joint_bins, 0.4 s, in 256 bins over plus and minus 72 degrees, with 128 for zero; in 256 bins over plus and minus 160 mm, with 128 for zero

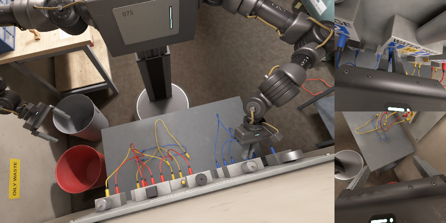R joints 64 106 -95 121 -23 21 27, 336 -462 292, 45 59 -67, 89 -29 35, 110. L joints 82 45 -82 110 -64 -35 149, 623 241 340, 65 -15 -75, 1 -98 21, 10. Torso joints 915. Base. Camera 649 -34 1078, -33 4 -94, 22 97 -4

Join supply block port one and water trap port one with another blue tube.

128 126 129 126 127 128 129 255 130 129 128 133 122 129 135 1 128 128 128 128
